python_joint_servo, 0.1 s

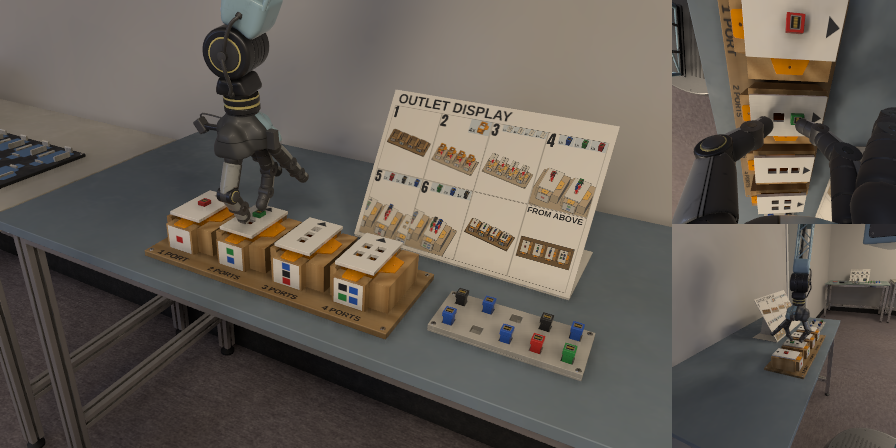R joints 26 71 22 124 49 -25 -79, 505 -19 110, 6 1 -100, 97 22 6, 30, tips 0 -27 176, 30 122 159, 0 26 179, -30 123 159. Torso joints 852. Camera -120 -791 577, 66 60 -46, 68 -74 1
arm.servo_j([0.449, 1.242, 0.379, 2.167, 0.854, -0.439, -1.371])
arm.gripper.move(0.030)
arm.move_thumb(0.000, -0.027, 0.176)
arm.move_index(0.030, 0.122, 0.159)
arm.move_middle(0.000, 0.026, 0.179)
arm.move_ring(-0.030, 0.123, 0.159)
torso.move(0.852)

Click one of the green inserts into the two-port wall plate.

arm.servo_j([0.445, 1.186, 0.337, 2.173, 0.884, -0.371, -1.405])
arm.move_index(0.030, 0.126, 0.156)
arm.move_middle(0.000, 0.026, 0.180)
arm.move_ring(-0.030, 0.125, 0.157)
